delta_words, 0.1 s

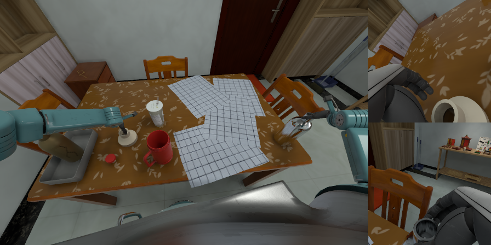R 612 452 390, -14 82 56, 97 0 24, 37, tips 15 20 125, 21 71 126, 4 72 125. L -352 564 397, 0 100 0, 74 0 -67, 63, tips 15 -7 125, 21 -86 126, 4 -86 125. Base. Head -13 52. Camera 679, 0 79 61, 100 0 0

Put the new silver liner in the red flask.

R right 0 close 15t500505499i500497499m500499500 L right 0t500500500i500500500m500500500 B500500500
